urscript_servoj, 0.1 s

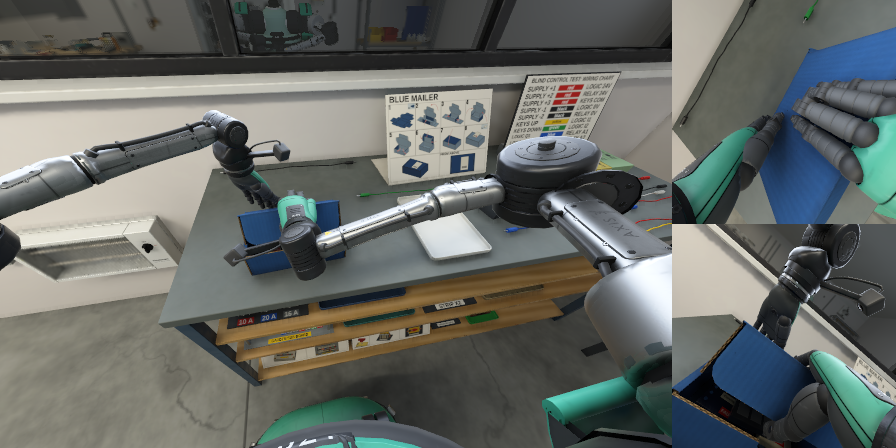R joints 90 27 -108 117 11 -84 104, 502 6 111, 47 1 -88, 88 3 47, 80, tips 15 5 125, 20 100 126, 4 101 125, -12 100 122, -27 97 106. L joints 92 25 -93 73 86 -82 26, 531 90 103, -49 21 -84, -79 31 54, 29, tips 55 -104 74, 26 -143 96, 4 -154 102, -18 -145 98, -40 -123 85. Torso joints 290. Base. Head -12 41. Camera 115 -17 497, 68 -15 -71, -20 -98 2
servoj([1.5626, 0.4735, -1.8803, 2.0412, 0.1875, -1.4649, 1.8185]) # right
rq_move(41) # right
set_thumb([0.015, 0.005, 0.125]) # right
set_index([0.020, 0.100, 0.126]) # right
set_middle([0.004, 0.101, 0.125]) # right
set_ring([-0.012, 0.100, 0.122]) # right
set_little([-0.027, 0.097, 0.106]) # right
servoj([1.6082, 0.4359, -1.6183, 1.2671, 1.5087, -1.4318, 0.4560]) # left
rq_move(178) # left
set_thumb([0.055, -0.104, 0.074]) # left
set_index([0.026, -0.143, 0.096]) # left
set_middle([0.004, -0.154, 0.102]) # left
set_ring([-0.018, -0.145, 0.098]) # left
set_little([-0.040, -0.123, 0.085]) # left
set_torso([0.290])
set_base([0.000, 0.000, 0.0000])
set_head([-0.2009, 0.7205])

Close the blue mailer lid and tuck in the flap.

servoj([1.5755, 0.4811, -1.8525, 2.0106, 0.3136, -1.4105, 1.7665]) # right
rq_move(86) # right
set_thumb([0.015, 0.020, 0.125]) # right
set_index([0.020, 0.084, 0.129]) # right
set_middle([0.004, 0.092, 0.126]) # right
set_ring([-0.012, 0.098, 0.122]) # right
set_little([-0.027, 0.096, 0.107]) # right
servoj([1.6050, 0.4294, -1.6212, 1.2580, 1.5111, -1.4361, 0.4436]) # left
set_thumb([0.055, -0.103, 0.076]) # left
set_index([0.027, -0.140, 0.100]) # left
set_middle([0.004, -0.153, 0.102]) # left
set_ring([-0.018, -0.144, 0.098]) # left
set_base([0.000, 0.000, 0.0002])
